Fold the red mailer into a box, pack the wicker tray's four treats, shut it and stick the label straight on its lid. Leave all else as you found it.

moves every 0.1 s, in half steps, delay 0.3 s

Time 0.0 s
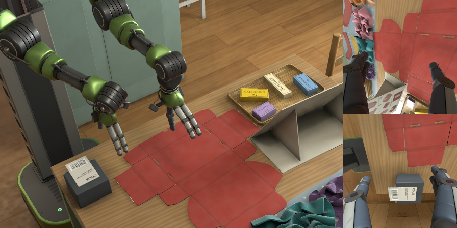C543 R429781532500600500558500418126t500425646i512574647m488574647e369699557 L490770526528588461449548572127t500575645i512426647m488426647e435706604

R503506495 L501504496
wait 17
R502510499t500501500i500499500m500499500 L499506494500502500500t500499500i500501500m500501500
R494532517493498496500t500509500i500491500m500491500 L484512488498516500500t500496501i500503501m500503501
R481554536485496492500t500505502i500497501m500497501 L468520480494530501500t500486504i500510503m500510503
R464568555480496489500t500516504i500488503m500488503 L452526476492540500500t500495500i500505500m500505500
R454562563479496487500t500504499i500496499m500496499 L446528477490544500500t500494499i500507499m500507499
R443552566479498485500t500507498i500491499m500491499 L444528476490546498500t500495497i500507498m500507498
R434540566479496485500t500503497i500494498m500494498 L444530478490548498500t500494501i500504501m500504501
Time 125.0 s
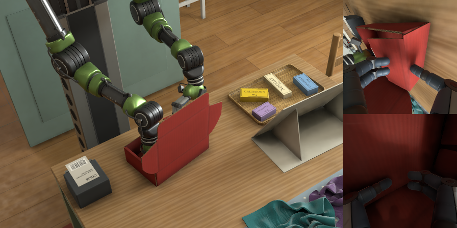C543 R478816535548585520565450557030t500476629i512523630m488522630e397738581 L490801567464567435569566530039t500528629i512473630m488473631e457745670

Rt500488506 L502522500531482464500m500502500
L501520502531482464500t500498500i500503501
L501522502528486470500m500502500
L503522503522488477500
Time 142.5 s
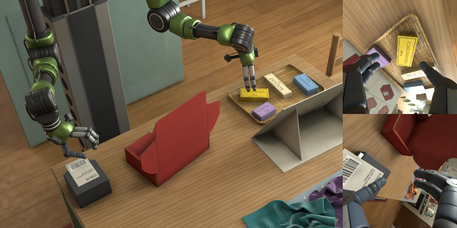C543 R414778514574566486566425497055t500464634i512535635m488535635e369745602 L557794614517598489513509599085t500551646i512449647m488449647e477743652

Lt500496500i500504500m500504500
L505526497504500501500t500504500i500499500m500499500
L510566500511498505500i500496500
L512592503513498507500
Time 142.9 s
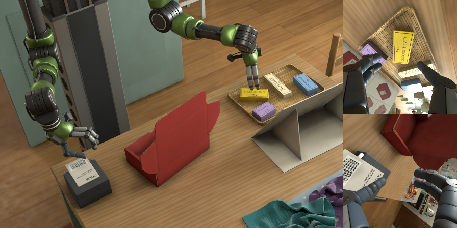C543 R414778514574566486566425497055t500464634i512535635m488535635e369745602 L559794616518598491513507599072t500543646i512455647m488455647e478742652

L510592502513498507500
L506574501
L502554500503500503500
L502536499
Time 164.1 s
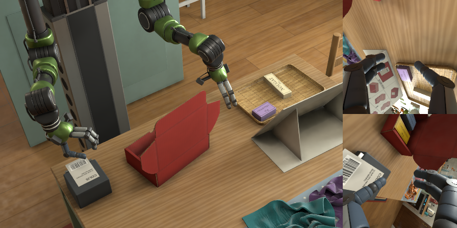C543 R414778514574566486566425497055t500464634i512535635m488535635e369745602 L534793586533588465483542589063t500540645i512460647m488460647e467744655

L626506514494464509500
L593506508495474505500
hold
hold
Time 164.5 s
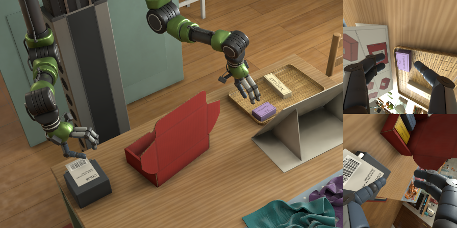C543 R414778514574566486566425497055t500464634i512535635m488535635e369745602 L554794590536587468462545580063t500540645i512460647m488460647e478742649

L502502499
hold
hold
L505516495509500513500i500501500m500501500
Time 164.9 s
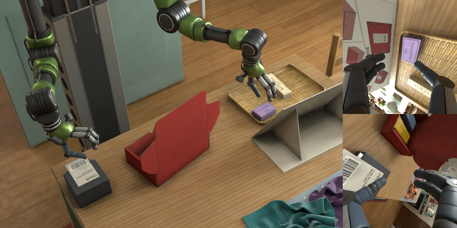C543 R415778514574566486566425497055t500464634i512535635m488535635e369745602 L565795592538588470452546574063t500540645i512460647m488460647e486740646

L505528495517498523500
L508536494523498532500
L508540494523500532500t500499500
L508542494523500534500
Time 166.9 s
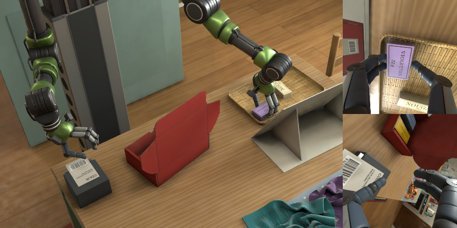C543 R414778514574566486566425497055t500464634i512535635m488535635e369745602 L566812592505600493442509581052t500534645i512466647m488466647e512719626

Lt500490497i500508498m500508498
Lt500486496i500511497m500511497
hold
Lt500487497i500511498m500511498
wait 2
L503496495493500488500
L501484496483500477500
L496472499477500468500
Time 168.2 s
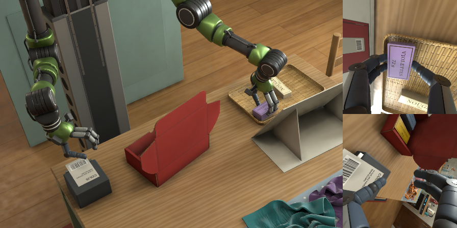C543 R414778514574566486566425497055t500464634i512535635m488535635e369745602 L566809591516598486443521580045t500531645i512469647m488469647e502729633

L424442475491532477500
L393450466496538483500
L377456464497540485500
L369466464500542490500
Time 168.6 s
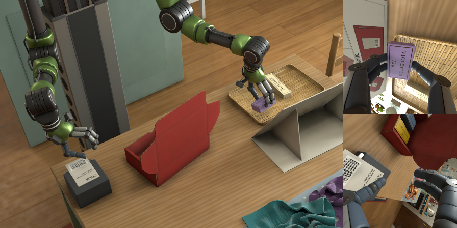C543 R414778515574566486566425497055t500464634i512535635m488535635e369745602 L564801591532591473452540578045t500531645i512469647m488469647e487739644

L368474466503544495500
L371482464505546497500
L371486462507546498500
L375492455505546497500
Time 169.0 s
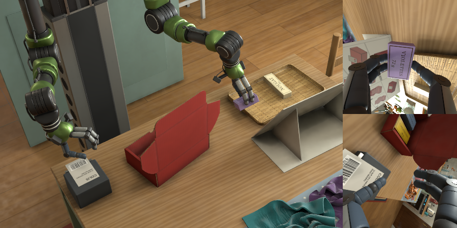C543 R414778514574566486566425497055t500464634i512535635m488535635e369745602 L544791585534586463478546586045t500531645i512469647m488469647e472744652

L379496448503546497500
L381500440499546496500
L383502432498546493500
L390504430503544497500
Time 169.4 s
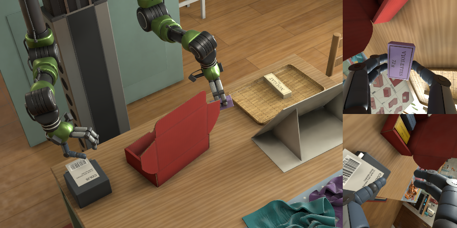C543 R414778514574566486566425497055t500464634i512535635m488535635e369745602 L521787578526587458502543590045t500531645i512469647m488469647e464745657

L394504427510542500500
L397504423514542501500
L396504419514544501500
L395506417511546498500
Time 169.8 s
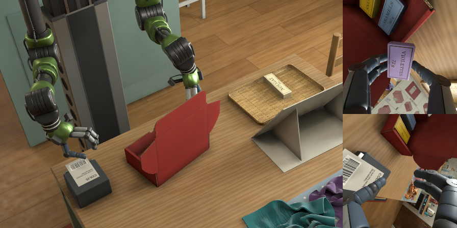C543 R414778514574566486566425497055t500464634i512535635m488535635e369745602 L503787569518586452525543587045t500531645i512469647m488469647e462745658

L397506415509546498500
L409508418513542499500
L425512420521536499500
L446526427531530501500
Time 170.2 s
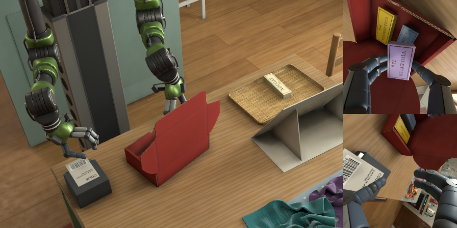C543 R414778514574566486566425496055t500464634i512535635m488535635e369745602 L483787554505590457549535580045t500531645i512469647m488469647e462743647

L462542437537526501500
L480574456539520501500
L490598473537514501500
L498592489531508501500
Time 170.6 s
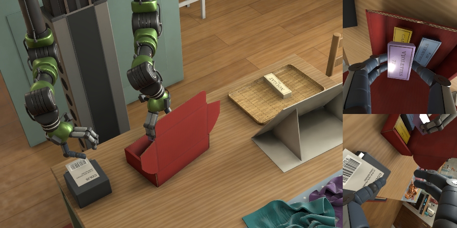C543 R414778514574566486566425497055t500464634i512535635m488535635e369745602 L469789541497594466566527570045t500531645i512469647m488469647e460739631

L501564496524504502500t500490498i500509498m500509498
Lt500496499i500503499m500503499
L502514499t500501500i500499500m500499500
Lt500502500i500498500m500498500
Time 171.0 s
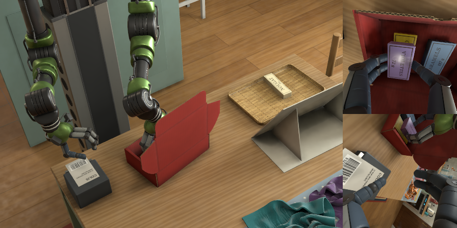C543 R414778514574566486566425496055t500464634i512535635m488535635e369745602 L466803535494599488573512568045t500531645i512469647m488469647e459729613

Lt500503500i500497500m500497500
Lt500504500i500496500m500496500
Lt500506500i500494500m500494500
Li500496500m500496500
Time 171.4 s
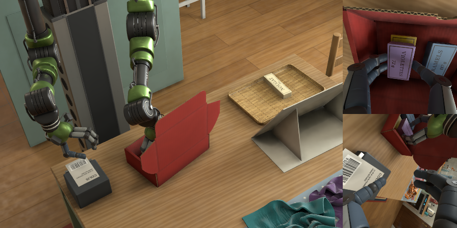C543 R414778514574566486566425497055t500464634i512535635m488535635e369745602 L465806536494600494573508568049t500532645i512467647m488467646e459726608

hold
hold
hold
Lt500501501
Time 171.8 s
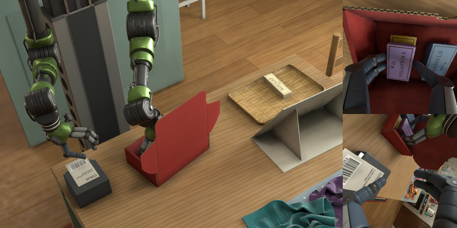C543 R414778514574566486566425496055t500464634i512535635m488535635e369745602 L466807536494600494573509568057t500537645i512463647m488463646e459726608

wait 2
L502474507490500500500
L503442515478500499500
L512426534470502497500
L534436556472504495500
L556458573481506495500
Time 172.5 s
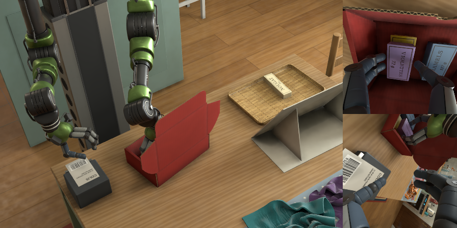C543 R414778514574566486566425496055t500464634i512535635m488535635e369745602 L466806536494600493573509568061t500540646i512462647m488462646e459727609

L575480580493506494500
L586494579503506495500
L589500575510506494500
L589504575514506495500
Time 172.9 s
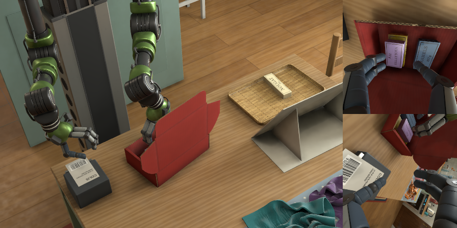C543 R414778514574566486566425497055t500464634i512535635m488535635e369745602 L468795542496598479574517565061t500540646i512462647m488462646e460738629

L589504575515506496500
L591504576515508497500
L591504576517508498500
L593504574516508500500
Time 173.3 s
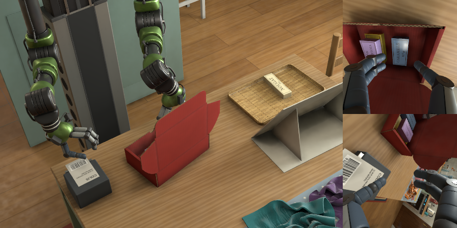C543 R414778514574566486566425496055t500464634i512535635m488535635e369745602 L484793557498598481577514562061t500540646i512462647m488462646e463742640

L593504574516506500500
L595504573514506501500
L595504575512506501500
L597504573508506500500i500499500m500499500
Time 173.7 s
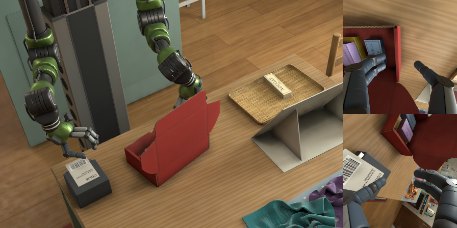C543 R414778514574566486566425497055t500464634i512535635m488535635e369745602 L498793571498599490580508559061t500540646i512462647m488462646e465743647

L599504574504508499500
L601506574503508497500
L604506573503508497500
L604506571503506497500
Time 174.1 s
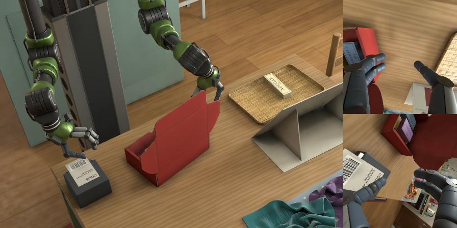C543 R414778514574566486566425497055t500464634i512535635m488535635e369745602 L514793584496600497582505557061t500540646i512462646m488462646e466744651

L606506571503506497500
L609506570501506496500
L611506568501508496500
L615506567501508496500
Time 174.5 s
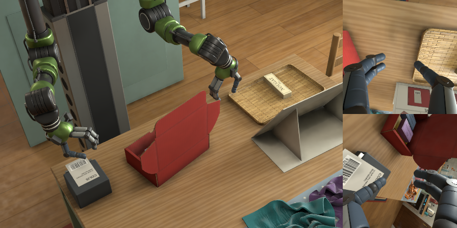C543 R414778514574566486566425497055t500464634i512535635m488535635e369745602 L531793597497600498585504553062t500540646i512461646m488461646e468744655

L617506568501508496500
L620508566501506496500
L622508565503506497500
L625508563503506497500t500501500
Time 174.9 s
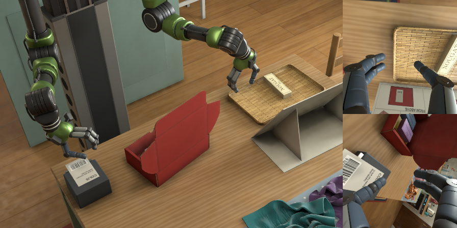C543 R414778514574566486566425497055t500464634i512535635m488535635e369745602 L550794609498600499587503549062t500540646i512461646m488461646e472744655

L629508560501508496500
L615508553
L576506533500504498500
L535504515
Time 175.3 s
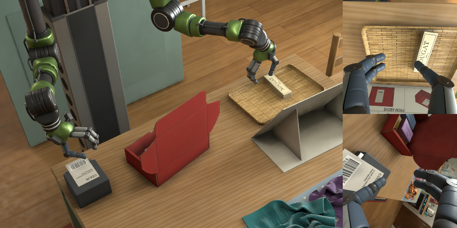C543 R414778514574566486566425497055t500464634i512535635m488535635e369745602 L567794620499600500589501546062t500540646i512461646m488461646e481742653

hold
hold
L501502496
L501506496
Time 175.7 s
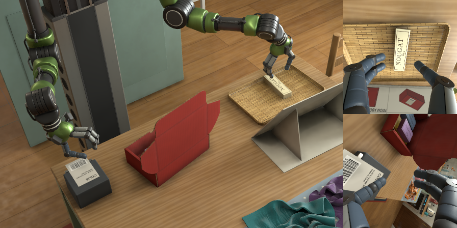C543 R415778514574566486566425497055t500464634i512535635m488535635e369745602 L585795629499600500590501543063t500541646i512461646m488461646e491739652

L505536497
L507576498
L507594498
L505588497
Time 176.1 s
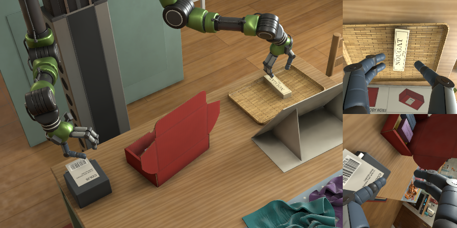C543 R414778514574566486566425497055t500464634i512535635m488535635e369745602 L585795629500600500590500543063t500541646i512461646m488461646e491739652

L502566499
L502550499
L502530499
hold
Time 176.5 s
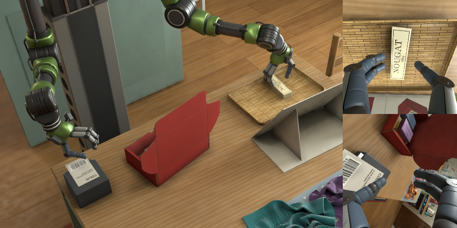C543 R414778514574566486566425497055t500464634i512535635m488535635e369745602 L585807629499600500590500543063t500541646i512461646m488461646e493738651

hold
L500504498t500497500i500502500m500502500
Lt500495500i500505500m500505500
hold
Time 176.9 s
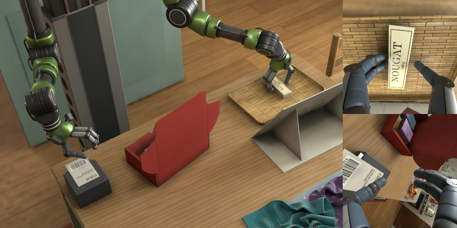C543 R414778514574566486566425497055t500464634i512535635m488535635e369745602 L586813629500600500590500543063t500541646i512461646m488461646e494738651

Lt500495500i500505500m500505500
Lt500495500i500505500m500505500
Lt500495500i500505500m500505500
Lt500494500i500505500m500505500
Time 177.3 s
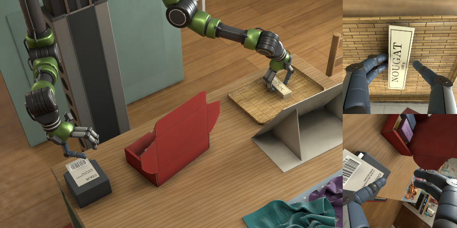C543 R414778514574566486566425497055t500464634i512535635m488535635e369745602 L586814629500600500590500543055t500536646i512465647m488465646e494738651

Lt500494500i500505500m500505500
Lt500494500i500505500m500505500
Lt500494500i500505500m500505500
Lt500499500i500501500m500501500
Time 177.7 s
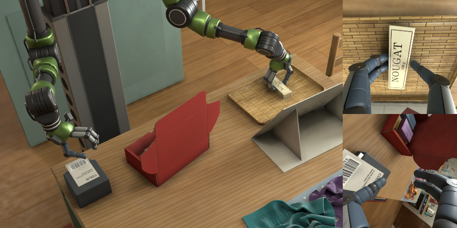C543 R414778514574566486566425497055t500464634i512535635m488535635e369745602 L585814629500600500590500543044t500530646i512470647m488470646e494738651

Lt500495498i500503499m500503499
Lt500490496i500507498m500507498
Lt500486495i500511497m500510497
hold
Lm500511497
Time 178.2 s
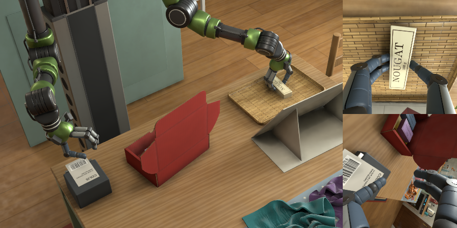C543 R414778514574566486566425497055t500464634i512535635m488535635e369745602 L585813629500600500590500543038t500527646i512472647m488472647e494738651

hold
Lt500488497
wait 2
L501466496
L501432496
L494418492
L479432485498496500500
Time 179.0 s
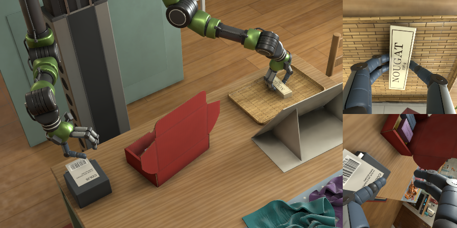C543 R414778514574566486566425497055t500464634i512535635m488535635e369745602 L586814629500600500590500543035t500525645i512473646m488473646e494738651

L456450471498494500500
L434462457498492500500
L411470443498494501500
L399474434498494501500
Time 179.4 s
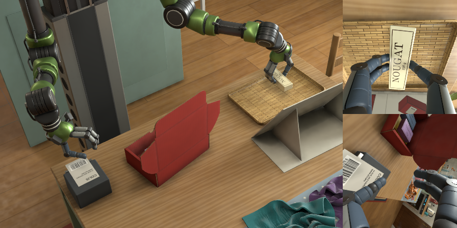C543 R414778514574566486566425497055t500464634i512535635m488535635e369745602 L585803628500600500590500543035t500525645i512473646m488473646e491739652

L390478430496494501500
L386482429496492501500
L388486429496492501500
L391488432498492501500
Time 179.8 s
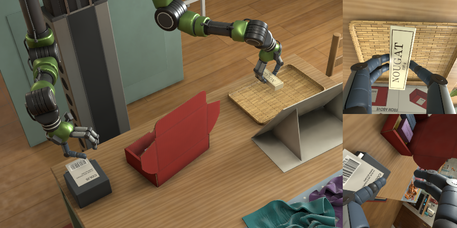C543 R414778514574566486566425497055t500464634i512535635m488535635e369745602 L571796620501600498588500547035t500525645i512473646m488473646e482742653

L390490434498492501500
L388490436496490501500
L384492435495490503500
L382492434495492503500
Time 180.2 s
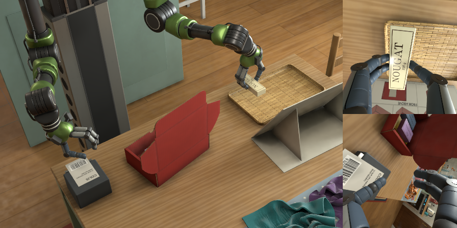C543 R414778514574566486566425497055t500464634i512535635m488535635e369745602 L552792608501600496586501551035t500525645i512473646m488473646e472744655

L383494430495492503500
L384496426496492501500
L388498421494490501500
L390500418492492500500
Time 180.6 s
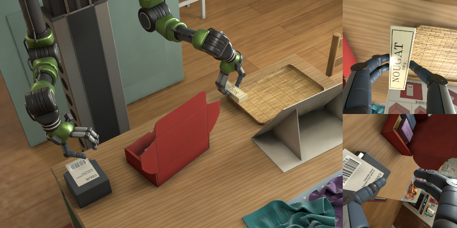C543 R414778514574566486566425497055t500464634i512535635m488535635e369745602 L535790598502600494583502555035t500525645i512473646m488473646e466745656

L396502413488492499500
L399504407486492499500
L404506404482492500500
L406508403482492500500
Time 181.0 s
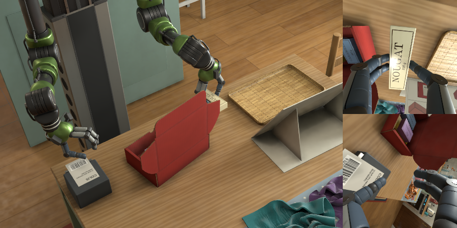C543 R414778514574566486566425497055t500464634i512535635m488535635e369745602 L513789584503600491580503560035t500525645i512473646m488473646e464745655

L411512400484492500500
L417520401487492503500
L432542409497492505500
L447566423509492506500
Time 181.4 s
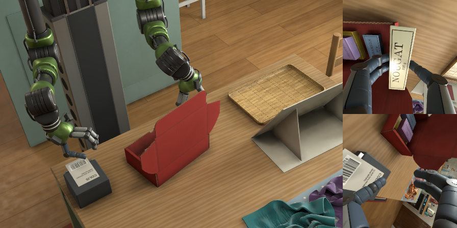C543 R414778514574566486566425497055t500464634i512535635m488535635e369745602 L496789568505598482578508563035t500525645i512473646m488473646e463744649

L470582447525494508500
L486584472535498509500
L499566487535500509500
L503544497525500506500t500491498i500508498m500508498
